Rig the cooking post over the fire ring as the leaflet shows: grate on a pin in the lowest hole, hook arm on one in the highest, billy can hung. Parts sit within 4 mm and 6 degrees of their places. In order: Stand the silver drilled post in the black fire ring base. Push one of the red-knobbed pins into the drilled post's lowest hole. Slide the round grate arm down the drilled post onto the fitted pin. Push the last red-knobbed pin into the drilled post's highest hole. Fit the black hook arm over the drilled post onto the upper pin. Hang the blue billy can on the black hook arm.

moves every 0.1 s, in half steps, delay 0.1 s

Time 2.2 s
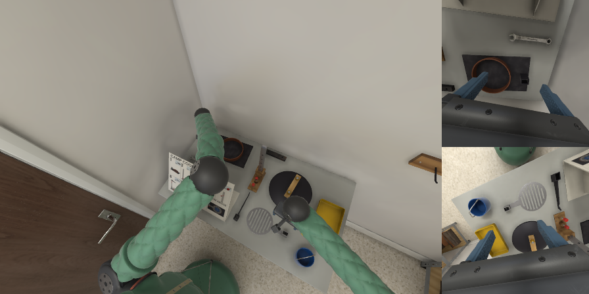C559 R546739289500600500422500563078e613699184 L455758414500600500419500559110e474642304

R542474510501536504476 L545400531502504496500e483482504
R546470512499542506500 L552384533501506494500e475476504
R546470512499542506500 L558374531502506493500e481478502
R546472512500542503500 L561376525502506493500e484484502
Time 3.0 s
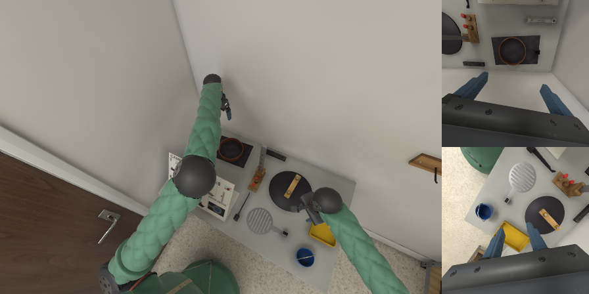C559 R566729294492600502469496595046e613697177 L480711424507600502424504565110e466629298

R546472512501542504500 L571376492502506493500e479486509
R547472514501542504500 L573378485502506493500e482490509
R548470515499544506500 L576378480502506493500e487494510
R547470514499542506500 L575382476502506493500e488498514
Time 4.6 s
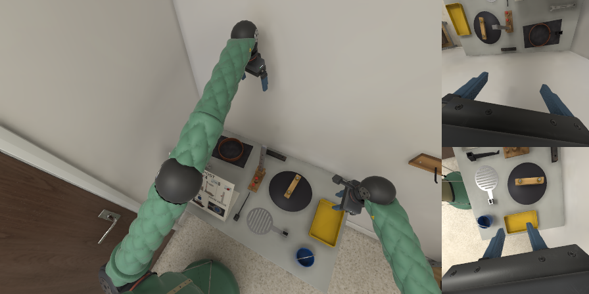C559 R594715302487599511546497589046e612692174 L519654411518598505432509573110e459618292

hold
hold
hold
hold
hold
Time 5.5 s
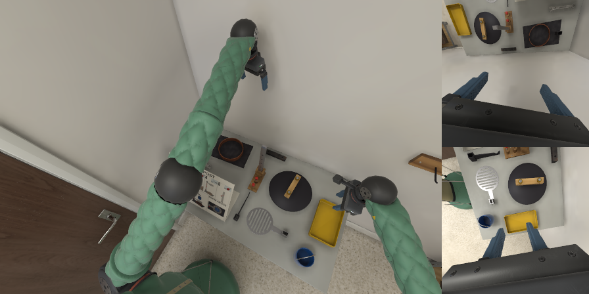C559 R594712302487599511546497589046e612691174 L519652411518598505432509573110e458617292

R494448499e500462513 L493450498e505480529
R496442498e498460514 L494444499e505482532
R497450500e500464513 L496452501e507482531
R498454501e500464513 L497454500e508482529
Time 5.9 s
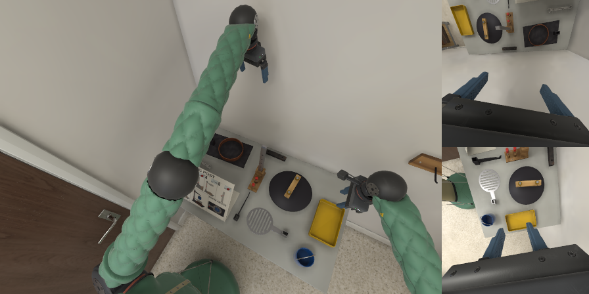C559 R593702301487599511546496589046e612681174 L518641411518598505432509573110e458608292

R497458500e500464513 L498458497e508480527
R497458500e502466512 L496458498e508480527
R496458498e500466513 L495458497e508480527
R496452498e500462513 L494454499e508480529
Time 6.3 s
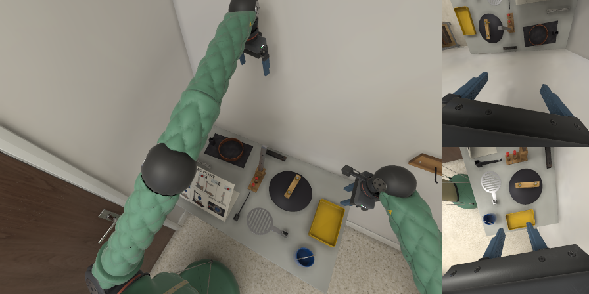C559 R594694302487599511546497589046e612673174 L518633411518598505432509573110e458600292

R494450499e500460513 L496452498e507480531
R496454501e500464513 L494456499e507480531
R496458501e500466513 L494458499e508480529
R497454500e500464513 L496454498e508480529
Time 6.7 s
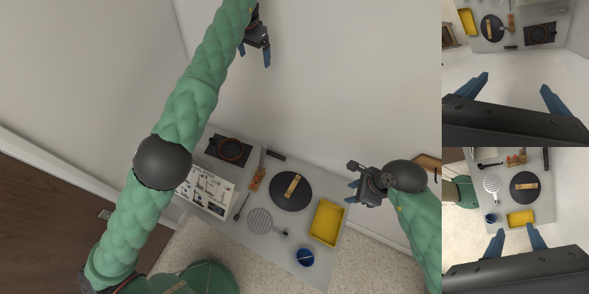C559 R594685302487599511546496589046e612664174 L518624411518598505432509573110e458591292

R496454498e500464513 L496456498e508482529
R496454498e500464513 L496456498e508482529
R496456498e500464513 L496456498e508480529
R497454500e500462513 L496454498e508480529
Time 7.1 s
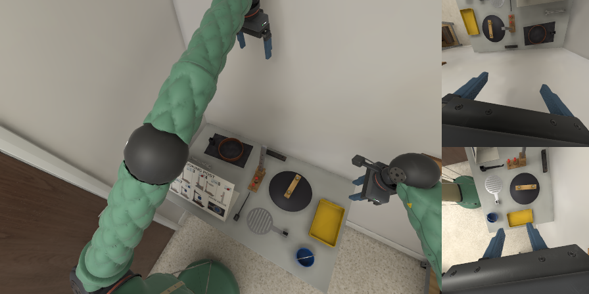C559 R594676302487599511546497589046e612655174 L519616411518598505432509573110e458582292

R494460499e500466513 L493462498e508482529
R494468499e502470512 L494470499e510482528
R497482500e502484512 L494484499e510498528
R497492500 Le510514528
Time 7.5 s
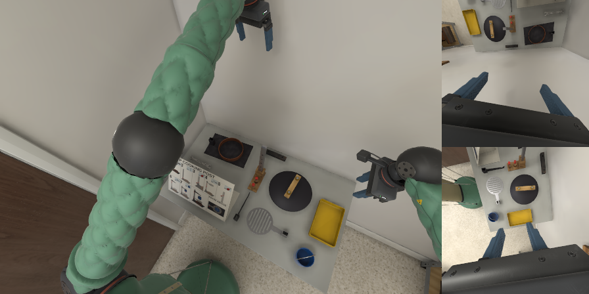C559 R594669302487599511546496589046e612647174 L518609411518598505432509573110e458574291

L496498498
hold
hold
hold
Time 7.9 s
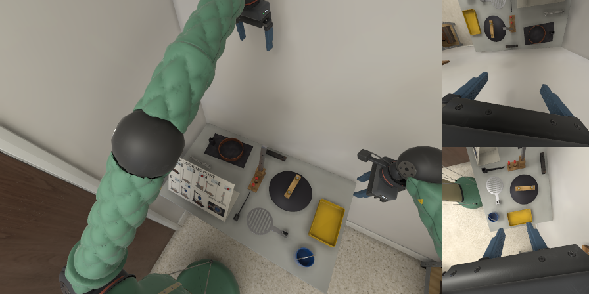C559 R594670302487599511546497589046e612646174 L519609411518598505432509573110e459572291

B501499505
B503495517
B506490534
B510485549
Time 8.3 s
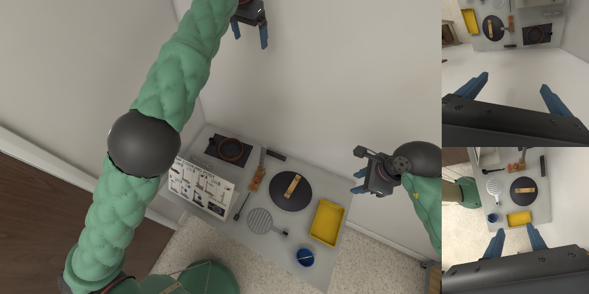C559 R591669307487599510543496590046e614646178 L512608413518598506430509571110e457572292

B513482561
B514480569
B514479570
B513480567
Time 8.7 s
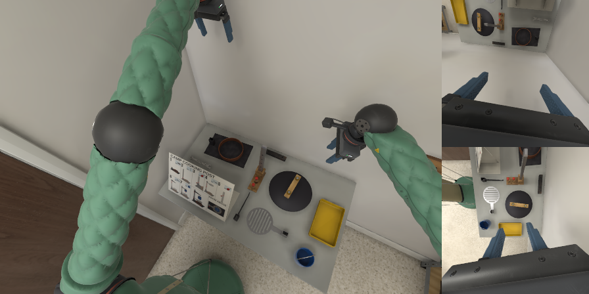C559 R577670336485599507527497596046e621646210 L481609428517598508419509557110e448573297

B512483560
B509487548
B506491532
hold
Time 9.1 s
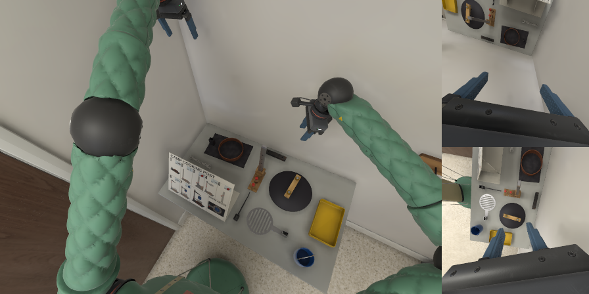C559 R559669359484599505511497599046e623646246 L449609433516598511410509543110e437572299

hold
hold
hold
hold
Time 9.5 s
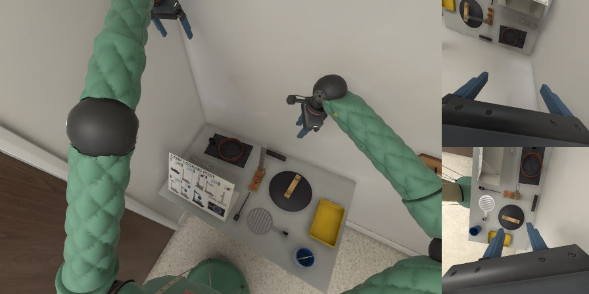C559 R558669359484599505510496599046e623646248 L448608433515598511410509543110e437572299

hold
R485514505500506500500 L496500499 B500500500
R473534508501512502500
R452566515499520502500
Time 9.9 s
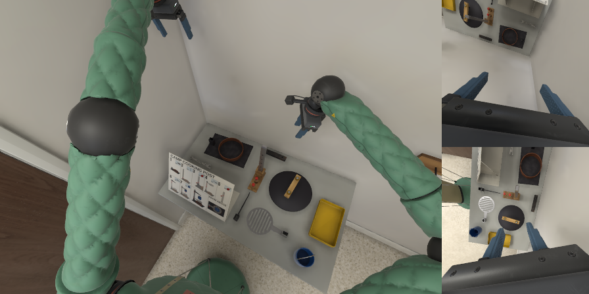C559 R556672361484599505513497599046e623646248 L448609434515598511410509543110e437572300

R435590522499528502500 L496496495
R427604526499534504500e480536550
R425604529499534504500e478536551
R434592524499530504500e477534549
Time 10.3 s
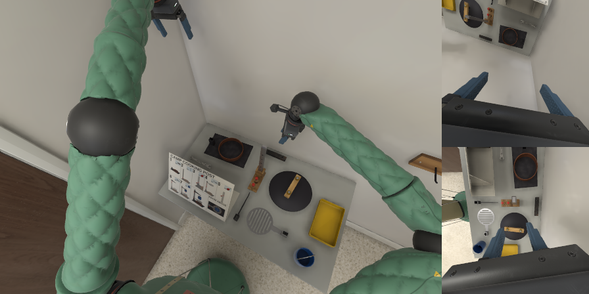C559 R544691366483598508533498595046e621652254 L448609433515598511410509543110e437572300

R443578519499524504500
R460552512501518502500
R471534507501512502500
R484514503501508502500
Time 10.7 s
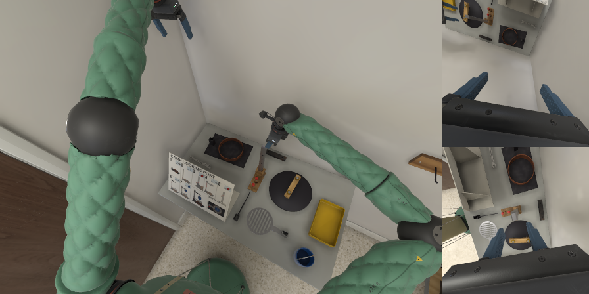C559 R534706370482598510547500588046e618657261 L448609434515598511410509543110e437572299

R492506500
hold
R496498499
hold
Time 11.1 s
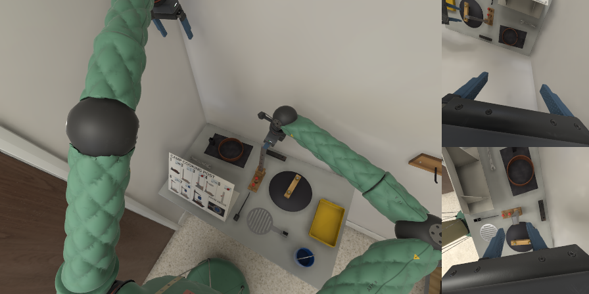C559 R533708370482598510549500587046e617658262 L448609433515598511410509543110e437572299

hold
hold
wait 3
R496496499
hold
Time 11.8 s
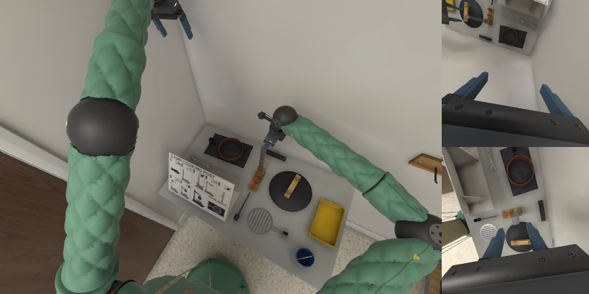C559 R533708370482598510549500587046e617658262 L448609433515598511410509543110e437572299

hold
hold
R495512497
R491530498
R488552502499500498500
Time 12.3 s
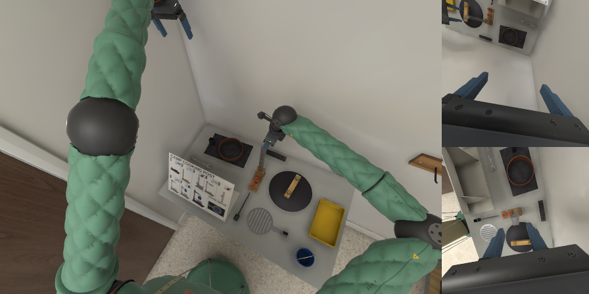C559 R533708370482598510549500587046e617659262 L448609433515598511410509543110e437572299

R485566505e488530522
R483572505e489532520
R485560505
R489540503
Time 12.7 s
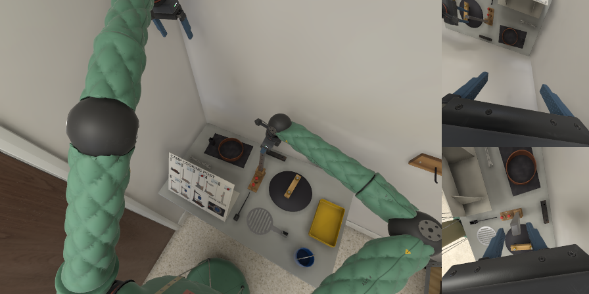C559 R530722371482598510549500587046e616664265 L448609433515598511410509543110e437572299

R494522500
hold
hold
R498496499502500499460
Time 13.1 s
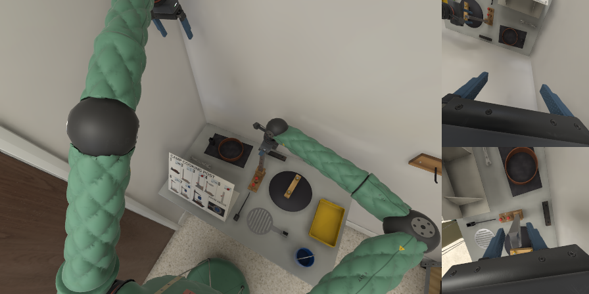C559 R529728372482598510549500587046e615667266 L448609433515598511410509543110e437572299

R496496499500500500460
R496498499500500500460
R498498499500500500477
hold
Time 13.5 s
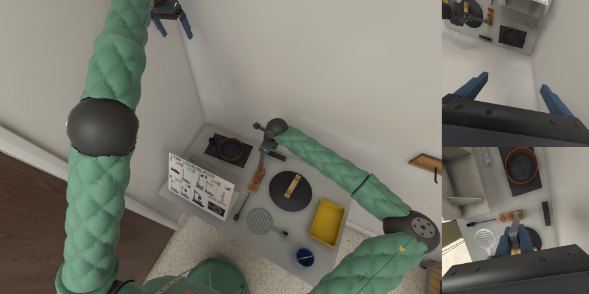C559 R529728372482598510549500587016e615667266 L448609433515598511410509543110e437572299

hold
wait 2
R498492499
R496482499
R496466499
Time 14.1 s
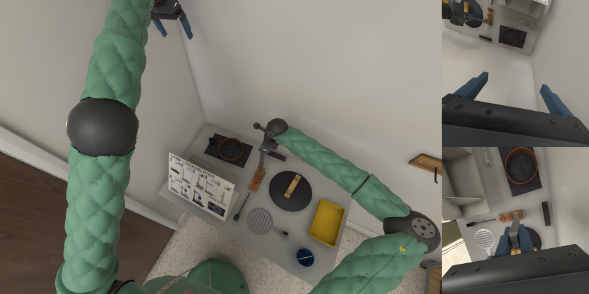C559 R529728372482598510549500587016e615667266 L448609433515598511410509543110e437572299

R495446497
R497426497
R496408495e492470509
R497398497e489464512
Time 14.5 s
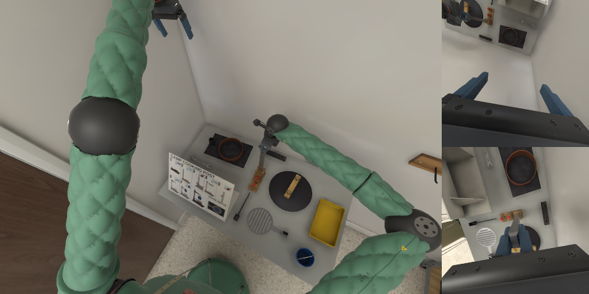C559 R529719372482598510549500587016e615662266 L448609434515598511410509543110e437572299

R496396499e489466512
R488400508e483468520
R473406521e473468533
R448430537e456476555
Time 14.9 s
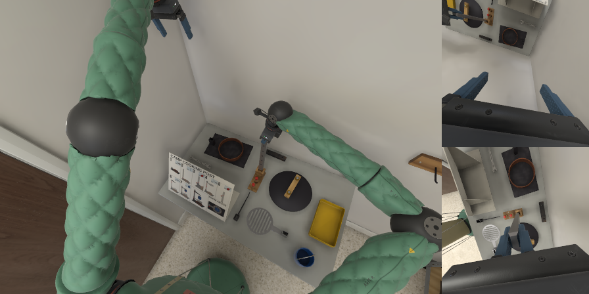C559 R529702372483598509549501587016e614655267 L448608433515598511410509543110e437572299

R428456551502498499500e442486572
R409482565e425494590
R401500572500498500500e414506597
R399514572500498500500e408514597
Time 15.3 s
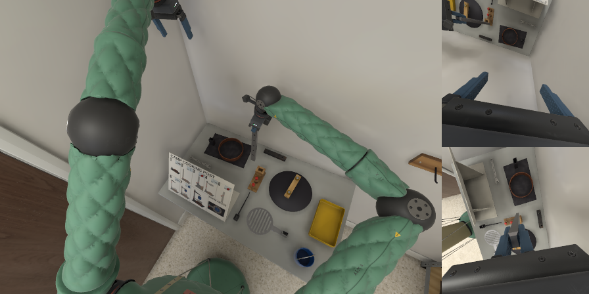C559 R513693385482598510548500588016e600650283 L448609434515598511410509543110e437572299

R401518572500496500500e405516592
R399520573e398518590
R401520572e391518588
R399520574499498498500e382520586
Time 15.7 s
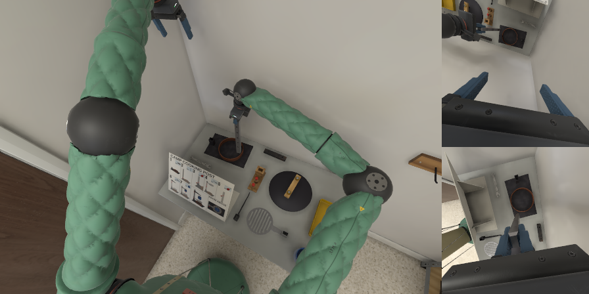C559 R493699401482598510546500589016e581652300 L448609434515598511410509543110e437572298

R399516574e376522581
R397514575500496500500e369524577
R401510572e366522570
R406508568500498500500
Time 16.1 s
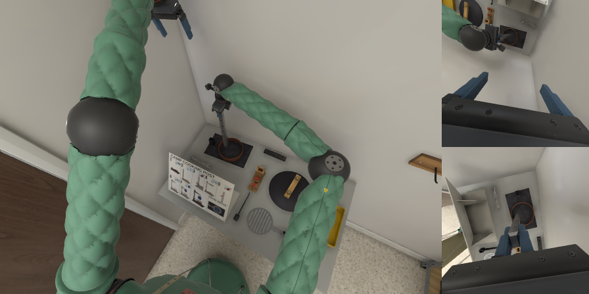C559 R475703415482598509545500589016e565654311 L448609434515598511410509543110e437572298

R414504562499498498500
R430502551
R443498538
R462494526
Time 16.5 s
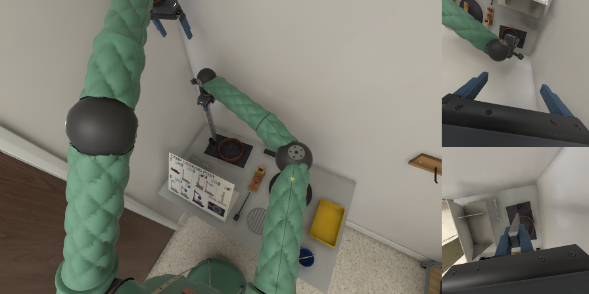C559 R457707429483598508543500590016e542655320 L447609434515598511410509543110e437572298

R477492515
R492492509500500500500
hold
R501490498
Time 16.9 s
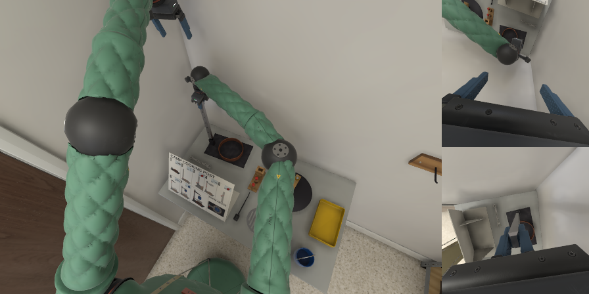C559 R451707434482598508543500590016e532657323 L447609434515598511410509543110e437572298

hold
hold
hold
hold
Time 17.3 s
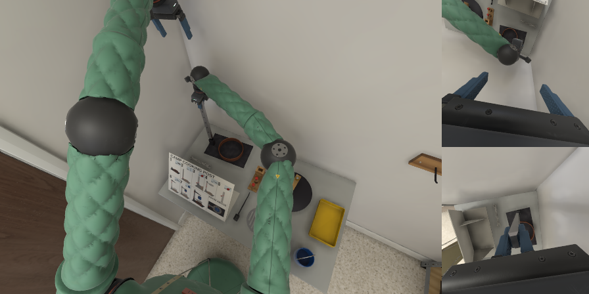C559 R451707434482598508543500590016e532657323 L447609434515598511410509543110e437572298

hold
hold
R505490496
R507488496
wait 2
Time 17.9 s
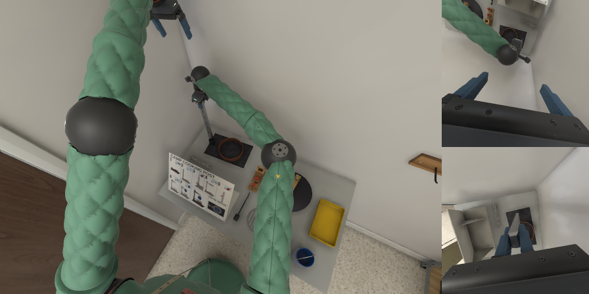C559 R452707434483598508543500590016e532657323 L447609434515598511410509543110e437572298

hold
R503494495
R503498495500498500500
R503506495502498501500
R503510495
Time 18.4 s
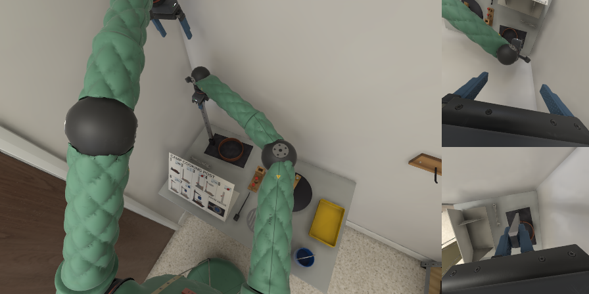C559 R452708434482598508542500591016e532657323 L447609434515598511410509543110e437572298

R505514494500500500500
R503514495
R499518496
R501526496
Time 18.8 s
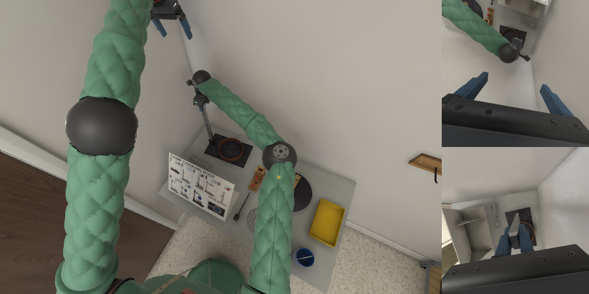C559 R451714434482598509542500591016e533660323 L447609434515598511410509543110e437572298

R505536494
R503542495500500500500
R503540495
R503532495
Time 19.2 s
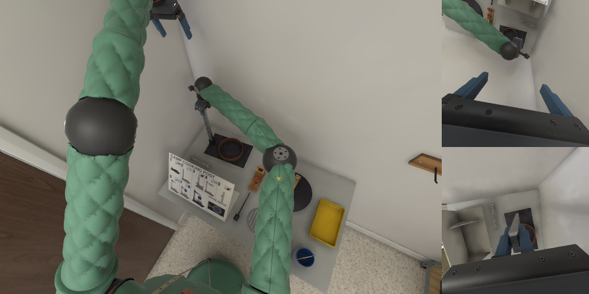C559 R452723434482598509542500591016e534664323 L447609434515598511410509543110e437572298

R501516496
R501504496
R501494496
hold
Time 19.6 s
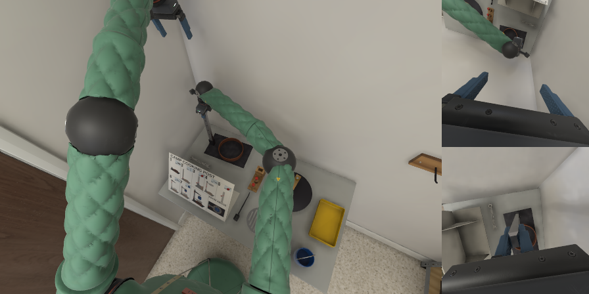C559 R452728434482598509542500591016e534667323 L447609434515598511410509543110e437572298

hold
hold
hold
hold
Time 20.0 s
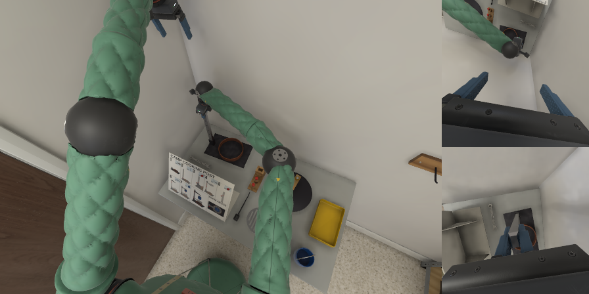C559 R452728434482598509542500591016e534668323 L447609434515598511410509543110e437572298

hold
R501498496500500500522
hold
hold
hold
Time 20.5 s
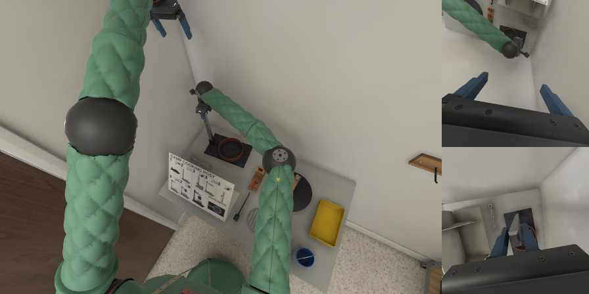C559 R452728434482598509542500591038e534668323 L447609433515598511410509543110e437572298

R501498498
R503488497
R506472494
R512444490
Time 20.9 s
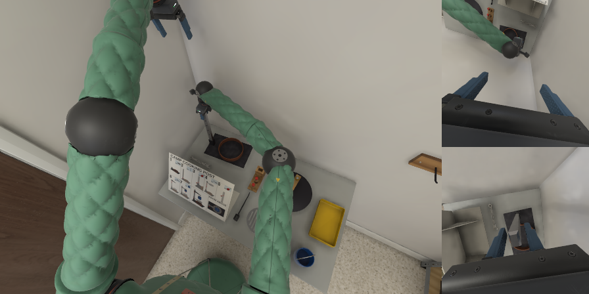C559 R452728434482598509542500591038e534668323 L447609434515598511410509543110e437572299

R518426484
R532426469501498504500
R548446452503496510491
R561490433503494516500
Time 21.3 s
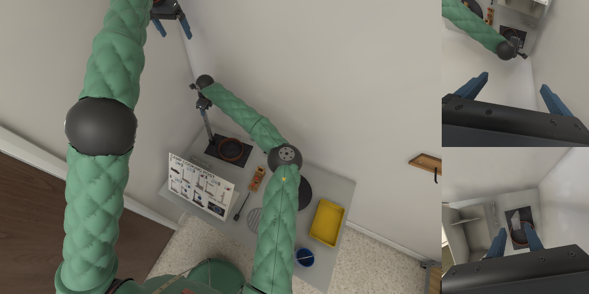C559 R456715431481598509542500591038e540661321 L447609433516598511410509543110e437572298

R570530420502492520500
R573562415503492522500
R566572415503492522500e612574441
R566580413503494522500
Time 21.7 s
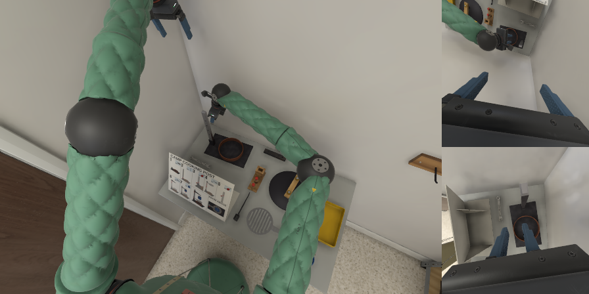C559 R468719416468594511537502593029e566668311 L447609433515598511410509543110e437572299

R564580414503494522500
R564578414504496522500
R564582414504498522500
R562578416504502520500
